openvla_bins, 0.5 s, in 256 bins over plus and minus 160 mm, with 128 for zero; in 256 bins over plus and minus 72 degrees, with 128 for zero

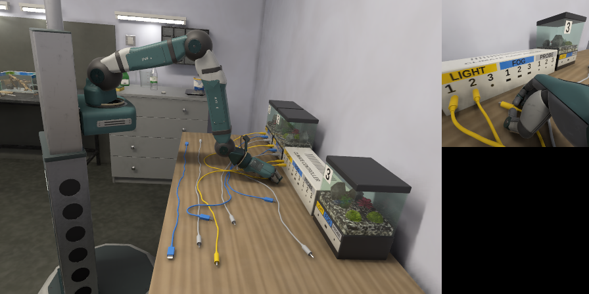R 206 125 1106, 52 54 67, 67 23 -71, 3, tips 18 30 106, 19 53 107, 6 44 74. Base. Camera 491, 8 -93 -35

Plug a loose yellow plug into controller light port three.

128 128 128 128 128 128 0 129 133 125 129 123 125 128 128 125 128 128 128
